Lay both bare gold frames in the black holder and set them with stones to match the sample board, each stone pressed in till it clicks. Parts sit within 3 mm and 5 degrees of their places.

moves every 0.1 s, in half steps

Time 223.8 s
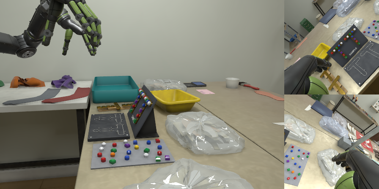C513 R458502390500600500600500493096t515488623i521606624m504606625r487607622l472604602e391477330 L433516500500600500400500508096t515512623i521394624m504394625r487393622l472396602e358511539

R496498497 L497498499
R497498499
R496502505505500502500
R493506513513498502500
R489512522521496505500e500512491 L498496496
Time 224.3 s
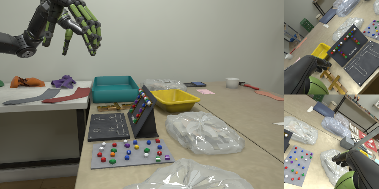C513 R458503393499600506600502494096t515488623i521606624m504606625r487607622l472604602e391478330 L433516500500600500400500508096t515512623i521394624m504394625r487393622l472396602e358510539

R482516530527496508500e498514488
R478516539535498511500e500522487
R472514549544498515500e498526483
R466510555553498519500e495528478
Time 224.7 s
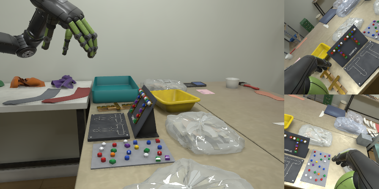C513 R453507402491595529599510497096t515488623i521606624m504606625r487607622l472604602e391482327 L433516500500600500400500508096t515512623i521394624m504394625r487393622l472396602e358510539

R458504557560500522500e492534472
R453492560567504528500e492540472
R449478557574508535500e487542468
R448464551580510543500e484544466
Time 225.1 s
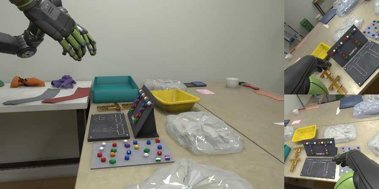C513 R442503418473561575594534506096t515488623i521606624m504606625r487607622l472604602e389489321 L433516500500600500400500508096t515512623i521394624m504394625r487393622l472396602e358511539

R448448539584512550500e484548466
R454430525588514557500e479552466
R464416506591516564500e474554464
R478406485593518572500e473550467
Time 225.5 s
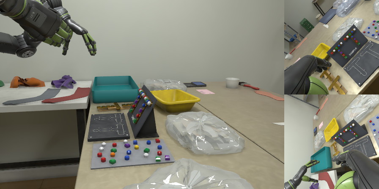C513 R433485423472489595573562529096t515488623i521606624m504606625r487607622l472604602e384500313 L433516500500600499400500508096t515512623i521394624m504394625r487393622l472396602e358510539

R494398463595520579500e472548470 L497498499
R511398440597518587500e469552471
R524402419599516587500e468550474
R537416400600514589500
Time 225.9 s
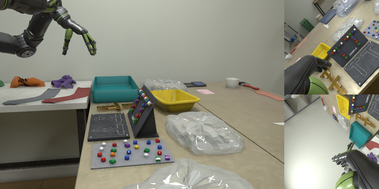C513 R438462408514423562537562569096t515488623i521606624m504606625r487607622l472604602e378509307 L433516500500600499400500508096t515512623i521394624m504394625r487393622l472396602e358510539

R545442385600510594500
R546470375600506594500
R545502373601506591500
R539532379598506590500
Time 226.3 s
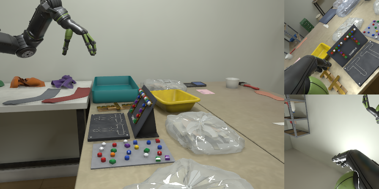C513 R451458380572431501512514598096t515488623i521606624m504606625r487607622l472604602e371517302 L433516500500600499400500508096t515512623i521394624m504394625r487393622l472396602e358510539

R530558386597506588500
R518580399594506586500
R504598414590508583500
R484608429585510582500
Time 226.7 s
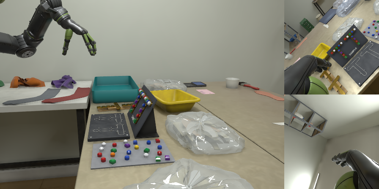C513 R455480359596499471526459587096t515488623i521606624m504606625r487607622l472604602e363524299 L433516500500600500400500508096t515512623i521394624m504394625r487393622l472396602e358510539

R470614444578514578500
R454612457571518573500
R442610468566520571500
R432602475558520569500
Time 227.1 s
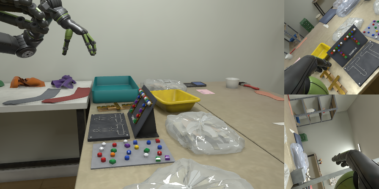C513 R444507350574563477563446555096t515488623i521606624m504606625r487607622l472604602e355528296 L433516500500600500400500508096t515512623i521394624m504394625r487393622l472396602e358510539

R424592482548520563500
R420580486538522559500
R419570489534524554500
R420560491527522551500
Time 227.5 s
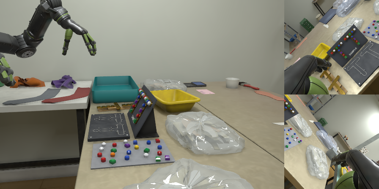C513 R426525348538592491589466530096t515488623i521606624m504606625r487607622l472604602e348529293 L433516500500600500400500508096t515512623i521394624m504394625r487393622l472396602e358511539

R424550493520520546500
R430540492515518540500e486504496
R439532492511516533500e487506498
R447524494508514528500e492504498
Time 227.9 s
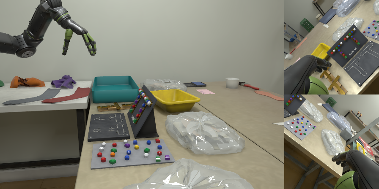C513 R411534347511599498598490515096t515488623i521606624m504606625r487607622l472604602e344529291 L433516499500600500400500508096t515512623i521394624m504394625r487393622l472396602e358510539

R456518494505512522500e494500497
R468512495504508516500e494500497
R479506495503504510500e495500498
R490502499500502504500
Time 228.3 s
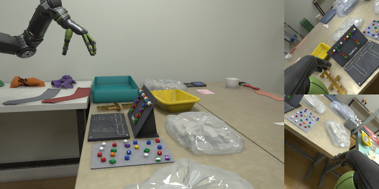C513 R404537346500600500600500509096t515488623i521606624m504606625r487607622l472604602e342530291 L433516500500600500400500508096t515512623i521394624m504394625r487393622l472396602e358511539

hold
hold
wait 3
R497498499
R496496497
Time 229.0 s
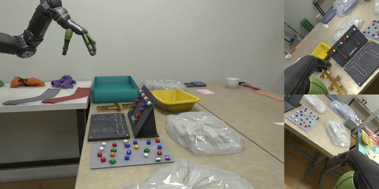C513 R404537346500600500600500509096t515488623i521606624m504606625r487607622l472604602e343530291 L433516499500600500400500508096t515512623i521394624m504394625r487393622l472396602e358511539

hold
hold
hold
B503502502
B511506507
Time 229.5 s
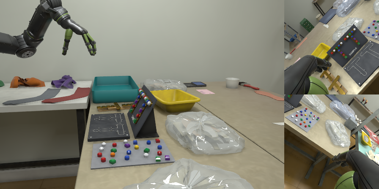C513 R404537346500600500600500510096t515488623i521606624m504606625r487607622l472604602e343529291 L433516500500600500400500508096t515512623i521394624m504394625r487393622l472396602e359511539

B522513515
B533519522
B543525528
B550529532
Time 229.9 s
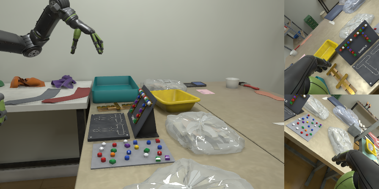C513 R421537358500600500599500516096t515488623i521606624m504606625r487607622l472604602e364530300 L440515513500600500400500502096t515512623i521394624m504394625r487393622l472396602e365511548

B553531535
B553532536
B550531534
B546528531
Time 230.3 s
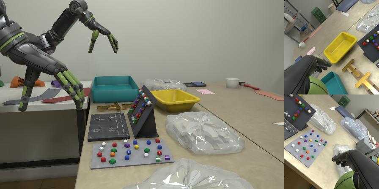C513 R451537383500600500597500526096t515488623i521606624m504606625r487607622l472604602e399529318 L454516539500600500400500491096t515512623i521394624m504394625r487393622l472396602e373511565

B539523526
B530517520
B519510512
hold
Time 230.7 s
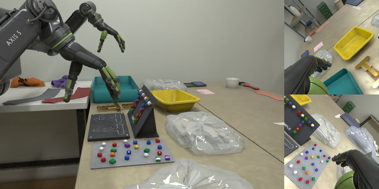C513 R467537399500600499595500532096t515488623i521606624m504606625r487607622l472604602e419529330 L460516555500600499401499485096t515512623i521394624m504394625r487393622l472396602e377510576

hold
hold
hold
hold
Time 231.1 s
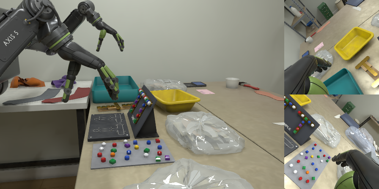C513 R465536398500600500595500532096t515488623i521606624m504606625r487607622l472604602e419529330 L458515554500600500401500485096t515512623i521394624m504394625r487393622l472396602e378511576

hold
hold
hold
hold
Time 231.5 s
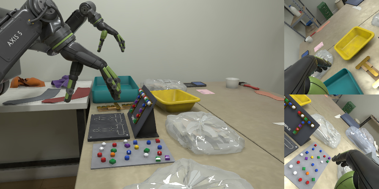C513 R466537398500600500595500532096t515488623i521606624m504606625r487607622l472604602e419529330 L459516554500600499401500485096t515512623i521394624m504394625r487393622l472396602e378511576

Lm500502500
Li498500500m500519499r500511501l500502501
Li496500500m500544485r500542494l502524507
Li495500500m501554462r502563467l506554496
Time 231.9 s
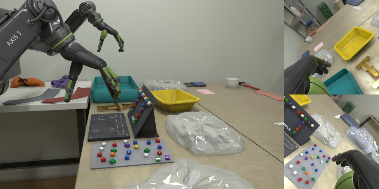C513 R466537398500600500595500532096t515488623i521606624m504606625r487607622l472604602e419529330 L459516554500600500401500485091t515512623i519395624m504418622r487411622l472403606e378511576

Lm502540457r503549448l507560468
Li498500500m502516470r502522458l505537455
Lm501504488r501503481l501510466
Lm500501494l500500486
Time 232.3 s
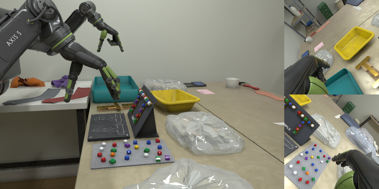C513 R466537398500600500595500532096t515488623i521606624m504606625r487607622l472604602e419529330 L459516554500600500401500485071t515512623i516395624m506456580r490460572l479462570e378511576

Lm500500496r500500498l500498495
Rm500498500 Lm500500497r500499496l501499497
Ri498500500m500481499r500489501l500498501
Ri496500500m500456485r500458494l502476507 Lr500500498l500500499
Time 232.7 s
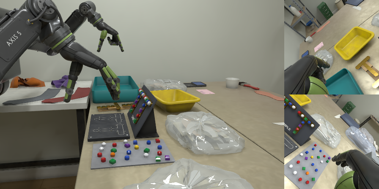C513 R466537398500600500595500532096t515488623i521606624m504600625r488604622l472604603e419529330 L459516554500600500401500485072t515512623i515394624m506456575r490460567l479461560e378511576

Ri495500500m502445462r502437467l506446496 Lr500500499
Rm502460457r503451448l507440468
Ri498500500m502484470l505463455
Rl501490466
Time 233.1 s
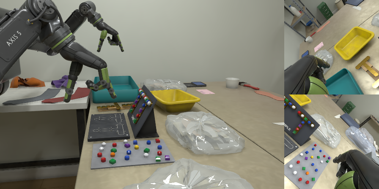C513 R466537398500600500595500532071t515488623i516604624m506544581r490540574l479538576e419529330 L459516554500600500401500485072t515512623i515394624m506457575r490460566l479461560e378511576

Rm500499494l500500486
Rt500501500i500499500m500500496r500500495l500501494 Lt500499500i500501500
Rt500512501i500489501m500500497 L498508492500510500500t500488501i500511501
Rt500515501i500487501 L499524482500524500500t500488501i500513501
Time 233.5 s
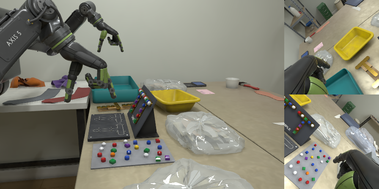C513 R466537398500600500595500532066t515492624i515601625m506544575r490540567l479539560e419529330 L459517554500600500401500488066t515508624i515399625m506457575r490460566l479461560e377511576

Rt500513499i500485495 L500544470500538500500t500487499i500515495
Rt500511493i500486487 L501558459500552500500t500489493i500514487
Rt501513484i501487483 L500568450500560500500t500487485i500513483
Rt501510485i501490489 L501576447500562500500t501489485i501510489
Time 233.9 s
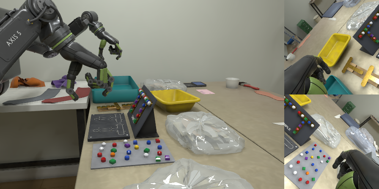C513 R466537398500600500595500532035t516511617i516580612m506544575r490540566l479539560e419529330 L459529546499600500403499524036t515490617i516420612m506457575r490460566l479461560e374515575

Rt500510489i501490495 L501580447500560500500t501489489i501510495
Rt500510496i501489499 L501582447499560498500t500495497i500499500m500500499
Rt501509499i501495500 L501582447499562498500t500489497i501508497m500500497r500500498l500500498
Rt501508500i500495500 L501582452500562500500t500496499i500504500m500500499r500500499l501500500
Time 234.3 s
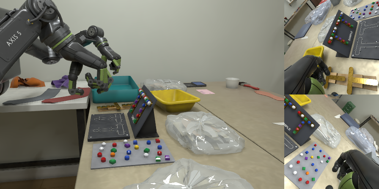C513 R466537398500600500595500532017t517523607i517568608m506544575r490540566l479539560e419529330 L460547534500600500423500564022t516479607i516427607m506456573r490460566l478461559e376524572

Rt500501499i501496498m500500499r500501499l500500499 L501574459500560500500t501498499m500500501
Rt500498500i500498500m500500499r500501500l501500500 L499564469500560500500t501501500r500500501l500500501
Rt500501500m501500500 L499548480502556499500
Rm500500501 L498532488501544497500t500495498i501507497m500500498r500500499l500500499
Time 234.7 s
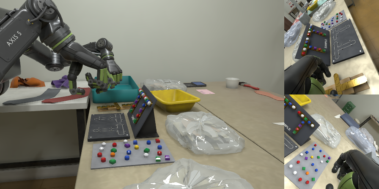C513 R466537398500600500595500532014t517525607i517566608m506544574r490541566l479539560e419529330 L460561527500600500458500591018t517477606i517431608m506457574r490460566l479461560e383532567

Rt500506498i501494498m500500499r500500499l500500499 L498518492499528498500t500499500i500499500m500500501r499500500l501500500
Rt501511495i502488494m500500497r500500497l500500497 L498506496500512500500i500498501m500500501r500500501
Rt501500500i500501500m500500501r500499500l499500500 Lm500500501r500500501
Rt500497502m500500502l500500501 Li500499500
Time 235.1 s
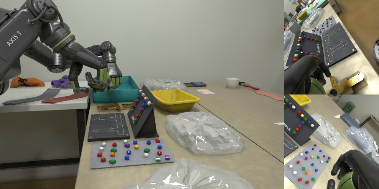C513 R466537398500600500595500532002t518534604i519558604m507543572r490540564l479539558e419529330 L460564526500600500470500595016t517475606i517431608m506457575r490460566l479461560e386533565

hold
hold
hold
L496496502
hold
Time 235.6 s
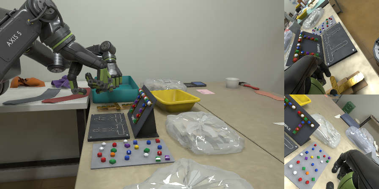C513 R466537398500600500595500532010t517529606i518565607m506543574r490540566l479539559e419529330 L460564527500600500470500595017t517475606i517431608m506457574r490460566l479461560e385533566

L497496499
hold
hold
L501516497
L504538495
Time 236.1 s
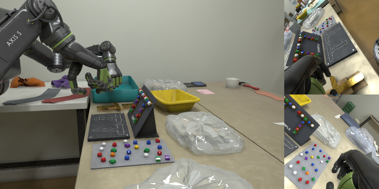C513 R466537398500600500595500532010t517529606i518565607m506543574r490540566l479539559e419529330 L460565526500600500470500595017t517475606i517431608m506457574r490460566l479461560e385533565

L504556495500502500500
L505564497
L504556495
L504542495500500500500
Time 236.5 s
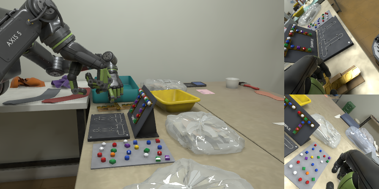C513 R466537398500600500595500532010t517529606i518565607m506543574r490540566l479539559e419529330 L462577526500600500471500596017t517475606i517431608m506457574r490460566l479461560e385538563

L503528496
L499520498
L498510501
hold
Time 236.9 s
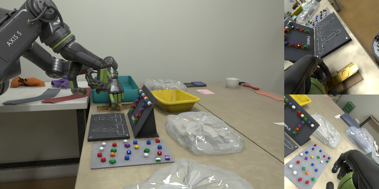C513 R466537398500600500595500532010t517529606i518565607m506543574r490540566l479539559e419529330 L462583525500600500471500596017t517475606i517431607m506457574r490460566l479461560e385540561

hold
L500498500t500495500i500505500
L502500499
Li500505500
Li500504500
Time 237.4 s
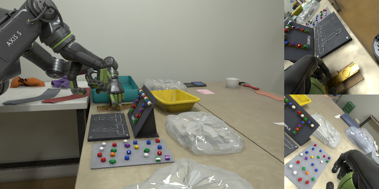C513 R466537398500600500595500532010t517529606i518565607m506543574r490540566l479539559e419529330 L462583525500600500471500596010t517471606i518435607m506457574r490460566l479461560e386540561

Lt500499500i500504500
Lt500498500i500504500
Lt500497500i500504500
Lt500496500i500504500
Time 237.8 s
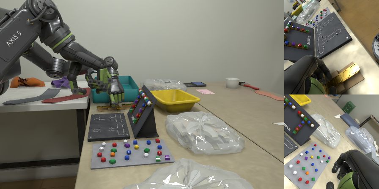C513 R466537398500600500595500532010t517529606i518565607m506543574r490540566l479539559e419529330 L462583525500600500471500596006t517469607i518439608m506457574r490460566l479461560e386540561

Lt500499499i500501499r500500499
Lt501497498i501503498m500500497r500500497l500500498
Ll500500497
L498496501i501505499m500500497r500500497
L497486499t500497499m500500497r500500497l500500497
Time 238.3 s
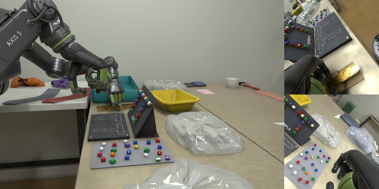C513 R466537398500600500595500532010t517529606i518565607m506543574r490540566l479539559e419529330 L462583525500600500471500596006t518469606i518438608m506457571r490460563l479461557e386540561

L497474499m500500497r500500497
L499460498m500500497r500500497l501499498
L500452496i500504497m500500497r500499497l501499498
L502458478500502500500
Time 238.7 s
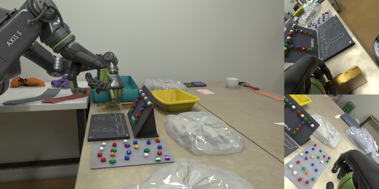C513 R466537398500600500595500532010t517529606i518565607m506543574r490540566l479539559e419529330 L462576525500600500471500596006t518469607i518439608m506457567r490460560l479460554e387538562

L505470454500504500500m500499498l500499498
L508476426500506500500
L512476407m500499498r499499499
L513480398500504500500
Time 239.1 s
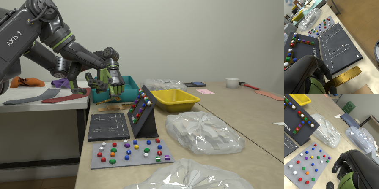C513 R466537398500600500595500532010t517529606i518565607m506543574r490540566l479539559e419529330 L464570511500600500474500596007t518469607i518439608m506456565r490459558l479459552e393539558

L515484397500506500500
L513486398
L512488396499504498500
L512492396499504498500
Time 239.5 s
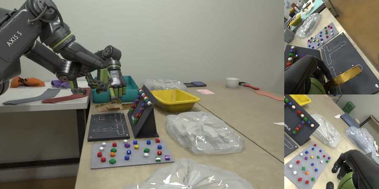C513 R466537398500600500595500532010t517529606i518565607m506543574r490540566l479539559e419529330 L468568488500600500477500597007t518469607i518439608m506455564r490459558l479459552e405543548

L513496398500506500500
L513500398
L512502400499504498500
L511504410499504498500
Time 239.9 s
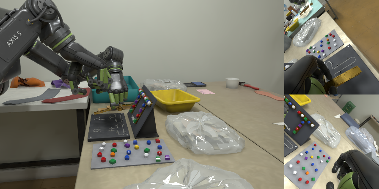C513 R466537398500600500595500532010t517529606i518565607m506543574r490540566l479539559e419529330 L471568466499600500481499598007t518469607i518439608m506455564r490459558l479459552e415544535

L508508423499506498500
L506510447499506498500
L503510467
L500506484
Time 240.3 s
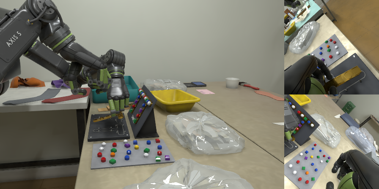C513 R466537398500600500595500532010t517529606i518565607m506543574r490540566l479539559e419529330 L472570453500600500484499599007t518469607i518439608m506455564r490459558l479459552e420545526

hold
hold
hold
L498496501500502500500
L498502501
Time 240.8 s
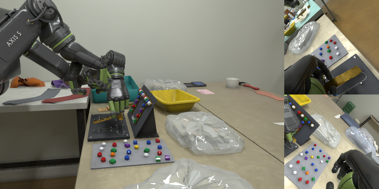C513 R466537398500600500595500532010t517529606i518565607m506543574r490540566l479539559e419529330 L473571452500600500485500599007t518469607i518439608m506455564r490459558l479459552e420545525

L497524504
L498546505500502500500
L497548506
L497538504499502498500
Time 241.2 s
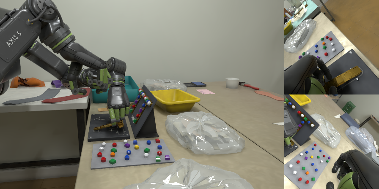C513 R466537398500600500595500532010t517529606i518565607m506543574r490540566l479539559e419529330 L473578453500600500486500599007t518469607i518439608m506455564r490459558l479459552e418548525

L497526504500502500500
L499514503
L498506501
hold
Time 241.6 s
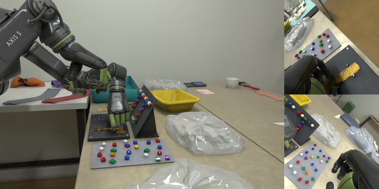C513 R466537398500600500595500532010t517529606i518565607m506543574r490540566l479539559e419529330 L473583453500600500487500599007t518469607i518439607m506455564r490459558l479459552e417549524

hold
L496490502
L496478502
L498468501
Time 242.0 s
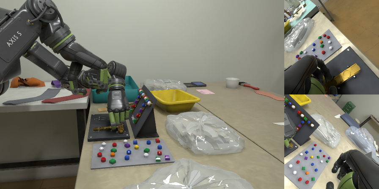C513 R466537398500600500595500532010t517529606i518565607m506543574r490540566l479539559e419529330 L473580453500600500487499599007t517469607i518439607m506455564r490459558l479459552e417548525

L498470501
L498480501
hold
hold
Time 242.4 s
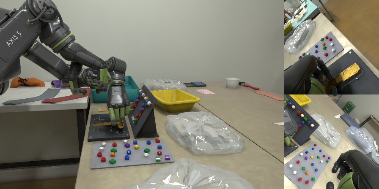C513 R466537398500600500595500532010t517529606i518565607m506543574r490540566l479539559e419529330 L473577453500600500487499599007t517469607i518439607m506455564r490459558l479459552e418547525

hold
L498516501
L498532501
L496530502
